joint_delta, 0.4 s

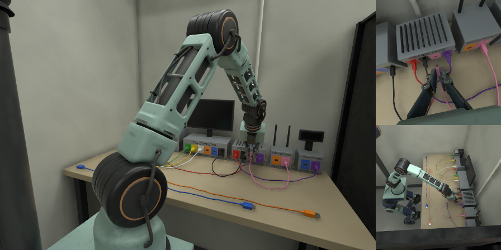R joints 29 30 10 97 11 27 -30, 644 -180 62, 49 0 -87, 0 -100 0, 11. Torso joints 264. Base. Camera -218 -215 363, 91 37 -19, 38 -92 2

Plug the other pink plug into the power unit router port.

R492515495484498498509489
